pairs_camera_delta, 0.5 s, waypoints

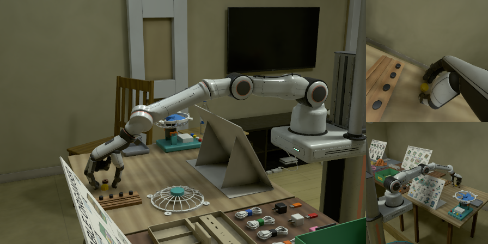R -300 238 1481, -6 97 25, -99 -2 -14, 46, tips 21 33 176, 34 100 178, 9 100 178, -14 57 94, -31 55 85. Base. Camera 631, -1 -97 -26

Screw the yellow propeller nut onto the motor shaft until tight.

position x=+0 y=+0 z=+0 rotation rx=+0.0 ry=+0.0 rz=+0.2 grip=-15 thumb thumb_x=+1 thumb_y=+7 thumb_z=+0 index index_x=+0 index_y=-7 index_z=+0 middle middle_x=+0 middle_y=-9 middle_z=+0 little little_x=+0 little_y=+0 little_z=+0 | base forward=+0 left=+0 turn_left=+0.0
